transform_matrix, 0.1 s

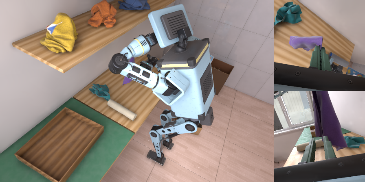R 404 -19 179, 14 99 9, 99 -14 1, 21. L 411 61 385, 58 -14 -80, 23 -92 33, 2. Base. Camera -139 1115 1149, 31 -65 -69, -85 -51 10
right matrix: -0.017 0.990 0.138 0.404 -0.084 -0.139 0.987 -0.019 0.996 0.005 0.085 0.179; gripper: 0.021
left matrix: 0.780 0.233 0.581 0.411 0.376 -0.917 -0.137 0.061 0.501 0.325 -0.802 0.385; gripper: 0.002
base: 0.000 0.000 0.000

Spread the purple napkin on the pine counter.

right matrix: -0.017 0.990 0.138 0.405 -0.084 -0.138 0.987 -0.012 0.996 0.005 0.086 0.180
left matrix: 0.780 0.232 0.581 0.411 0.375 -0.917 -0.137 0.061 0.501 0.325 -0.802 0.385; gripper: 0.001
